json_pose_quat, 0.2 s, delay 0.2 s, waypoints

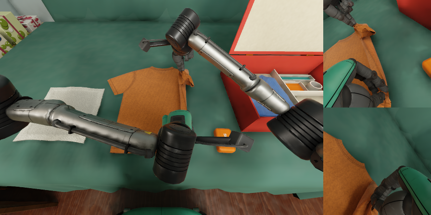R 704 -77 101, -1 -22 -98, 100 -2 -1, 0, tips 16 49 121, 18 56 126, 6 50 123, -10 43 56, -22 42 51. L 446 -75 62, -1 -21 -98, -100 2 0, 0, tips 17 -44 123, 28 -52 125, 8 -52 124, -10 -43 56, -22 -41 51. Base. Head 0 27. Camera 295 0 435, 56 0 -83, 0 -100 0
{"right": {"position": [0.704, -0.077, 0.101], "rotation": [0.073, 0.709, 0.696, -0.081], "gripper": 0.000, "thumb": [0.016, 0.049, 0.121], "index": [0.018, 0.056, 0.126], "middle": [0.006, 0.050, 0.123], "ring": [-0.010, 0.043, 0.056], "little": [-0.022, 0.042, 0.051]}, "left": {"position": [0.446, -0.075, 0.062], "rotation": [0.075, 0.696, -0.710, 0.071], "gripper": 0.000, "thumb": [0.017, -0.044, 0.123], "index": [0.028, -0.052, 0.125], "middle": [0.008, -0.052, 0.124], "ring": [-0.010, -0.043, 0.056], "little": [-0.022, -0.041, 0.051]}, "base": [0.000, 0.000, 0.000], "head": [-0.001, 0.479]}

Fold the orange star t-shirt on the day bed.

{"right": {"position": [0.705, -0.052, 0.095], "rotation": [0.082, 0.709, 0.695, -0.091], "thumb": [0.019, 0.072, 0.108], "index": [0.020, 0.037, 0.118], "middle": [0.005, 0.039, 0.116], "little": [-0.021, 0.041, 0.052]}, "left": {"position": [0.446, -0.061, 0.059], "rotation": [0.085, 0.695, -0.709, 0.081], "thumb": [0.019, -0.072, 0.107], "index": [0.019, -0.036, 0.118], "middle": [0.005, -0.038, 0.116], "little": [-0.021, -0.041, 0.051]}, "head": [-0.001, 0.483]}
